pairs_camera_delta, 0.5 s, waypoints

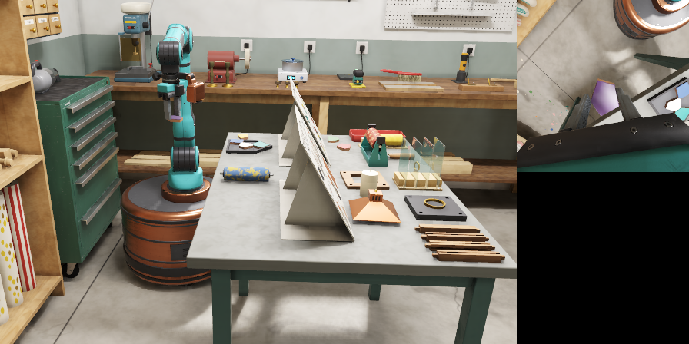R -318 -213 1753, -1 94 35, 45 -31 84, 47. Base. Camera 600, 2 -93 -36

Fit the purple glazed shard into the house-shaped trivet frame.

position x=+0 y=+0 z=+0 grip=-13 | base forward=-3 left=+29 turn_left=-1.1
